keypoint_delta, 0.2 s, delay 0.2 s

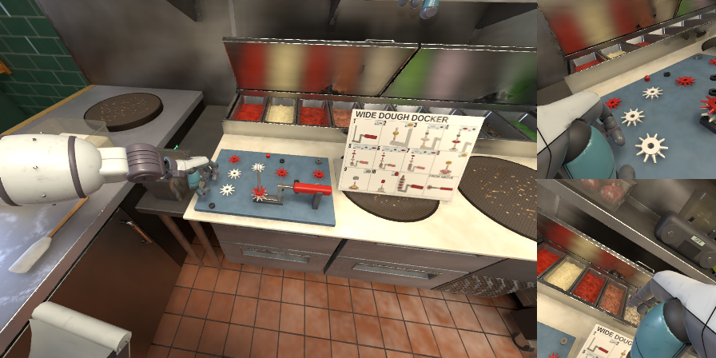R 272 40 473, 0 100 0, 25 0 97, 119, tips 21 -14 152, 30 130 154, 6 130 155. L -209 545 461, 29 96 -5, -29 4 -96, 17, tips 24 -32 133, 25 -85 135, 9 -54 92. Base. Head 14 48. Camera 1501, 0 74 67, 100 0 0

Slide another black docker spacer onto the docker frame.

R500500500 L474517504499500505496501497t500500500i500500500m500500500 B500500500 E500499
